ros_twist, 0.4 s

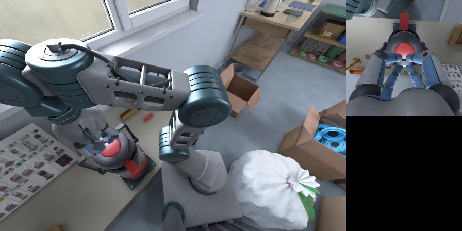R 186 360 409, 1 2 -100, 4 100 2, 20, tips 0 -20 156, 20 0 156, 0 19 157, -19 0 157. Base. Camera 9 154 788, 53 -8 -84, -14 -99 0

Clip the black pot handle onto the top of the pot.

twist: {linear: {x: 0.000, y: -0.001, z: -0.009}, angular: {x: 0.00, y: 0.00, z: 0.00}}
gripper: {position: 0.006}
thumb: {thumb_x: 0.000, thumb_y: 0.000, thumb_z: 0.000}
index: {index_x: 0.000, index_y: 0.000, index_z: 0.000}
middle: {middle_x: 0.000, middle_y: 0.000, middle_z: 0.000}
ring: {ring_x: 0.000, ring_y: 0.000, ring_z: 0.000}
cmd_vel: {linear: {x: 0.000, y: 0.000}, angular: {z: 0.000}}
